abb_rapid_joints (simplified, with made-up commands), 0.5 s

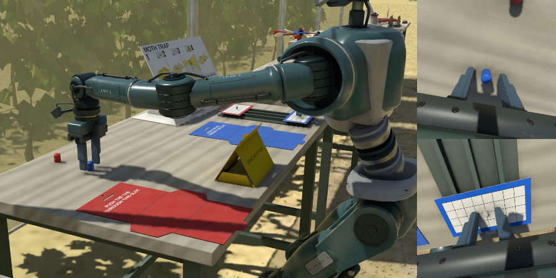R joints 80 93 -89 126 -94 83 -156, 311 -396 38, -1 0 -100, 14 -99 0, 29. L joints 80 43 -81 52 83 -87 17, 586 400 23, 0 -1 -100, 14 -99 1, 44. Torso joints 312. Base. Camera -351 1338 503, 49 -81 -30, -85 -52 2
T_ROB_R: MoveAbsJ [80.1,93.2,-89.2,125.5,-94.4,82.9,-155.5], v10, fine, tool0;
T_ROB_R: g_MoveTo 29.0;
T_ROB_L: MoveAbsJ [80.0,43.2,-81.1,52.1,83.5,-86.8,16.7], v10, fine, tool0;
T_ROB_L: g_MoveTo 43.8;
Set_torso [312.3];
Set_base [0.0,0.0,0.0];

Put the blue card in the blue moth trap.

T_ROB_R: MoveAbsJ [79.5,93.1,-89.6,125.4,-95.1,81.9,-155.4], v20, fine, tool0;
T_ROB_L: MoveAbsJ [79.5,43.1,-81.0,51.9,83.3,-86.3,16.6], v10, fine, tool0;
